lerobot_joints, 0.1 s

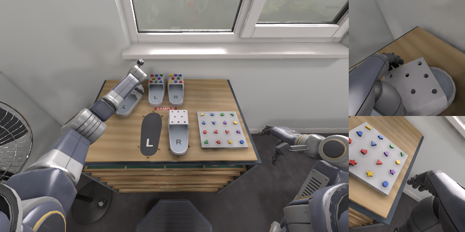R joints 97 20 -54 129 40 -104 -17, 340 -357 131, 0 0 -100, 100 0 0, 96, tips 15 -12 123, 21 106 124, 4 106 125, -13 107 122, -28 104 102. L joints 10 67 -61 34 13 -74 109, 735 253 59, 33 -8 -94, -24 -97 0, 96, tips 15 23 118, 21 -116 118, 4 -116 119, -13 -118 115, -28 -111 98. Torso joints 542. Base. Head 0 52. Camera 109 -1 622, 61 0 -79, 0 -100 0
{"right_j1.pos": 96.6, "right_j2.pos": 20.2, "right_j3.pos": -53.9, "right_j4.pos": 128.9, "right_j5.pos": 40.3, "right_j6.pos": -103.6, "right_j7.pos": -17.0, "right_grip.pos": 100, "right_thumb_x.pos": 14.9, "right_thumb_y.pos": -12.0, "right_thumb_z.pos": 123.1, "right_index_x.pos": 21.1, "right_index_y.pos": 105.6, "right_index_z.pos": 124.2, "right_middle_x.pos": 3.9, "right_middle_y.pos": 106.3, "right_middle_z.pos": 125.3, "right_ring_x.pos": -12.5, "right_ring_y.pos": 106.7, "right_ring_z.pos": 121.6, "right_little_x.pos": -28.2, "right_little_y.pos": 104.3, "right_little_z.pos": 102.2, "left_j1.pos": 10.3, "left_j2.pos": 66.6, "left_j3.pos": -60.5, "left_j4.pos": 34.0, "left_j5.pos": 12.7, "left_j6.pos": -73.9, "left_j7.pos": 109.0, "left_grip.pos": 100, "left_thumb_x.pos": 15.2, "left_thumb_y.pos": 22.7, "left_thumb_z.pos": 117.6, "left_index_x.pos": 21.0, "left_index_y.pos": -116.3, "left_index_z.pos": 117.7, "left_middle_x.pos": 4.3, "left_middle_y.pos": -116.5, "left_middle_z.pos": 119.1, "left_ring_x.pos": -13.0, "left_ring_y.pos": -117.5, "left_ring_z.pos": 115.1, "left_little_x.pos": -27.8, "left_little_y.pos": -111.0, "left_little_z.pos": 97.5, "t1.pos": 542.2, "forward.pos": 0.0, "left.pos": 0.0, "turn_left.pos": 0.0, "pan.pos": -0.1, "tilt.pos": 51.9}

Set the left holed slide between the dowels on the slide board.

{"right_j1.pos": 96.6, "right_j2.pos": 20.2, "right_j3.pos": -53.9, "right_j4.pos": 128.9, "right_j5.pos": 40.3, "right_j6.pos": -103.6, "right_j7.pos": -17.0, "right_grip.pos": 100, "right_thumb_x.pos": 14.9, "right_thumb_y.pos": -12.0, "right_thumb_z.pos": 123.1, "right_index_x.pos": 21.1, "right_index_y.pos": 105.6, "right_index_z.pos": 124.3, "right_middle_x.pos": 3.9, "right_middle_y.pos": 106.3, "right_middle_z.pos": 125.3, "right_ring_x.pos": -12.6, "right_ring_y.pos": 106.7, "right_ring_z.pos": 121.6, "right_little_x.pos": -28.2, "right_little_y.pos": 104.3, "right_little_z.pos": 102.2, "left_j1.pos": 10.3, "left_j2.pos": 66.6, "left_j3.pos": -60.5, "left_j4.pos": 34.0, "left_j5.pos": 12.7, "left_j6.pos": -73.9, "left_j7.pos": 109.0, "left_grip.pos": 100, "left_thumb_x.pos": 15.2, "left_thumb_y.pos": 10.7, "left_thumb_z.pos": 123.5, "left_index_x.pos": 21.0, "left_index_y.pos": -104.5, "left_index_z.pos": 124.5, "left_middle_x.pos": 4.3, "left_middle_y.pos": -104.0, "left_middle_z.pos": 125.0, "left_ring_x.pos": -12.5, "left_ring_y.pos": -105.0, "left_ring_z.pos": 121.9, "left_little_x.pos": -27.8, "left_little_y.pos": -96.2, "left_little_z.pos": 106.3, "t1.pos": 542.2, "forward.pos": 0.0, "left.pos": -0.1, "turn_left.pos": 0.0, "pan.pos": -0.2, "tilt.pos": 51.9}
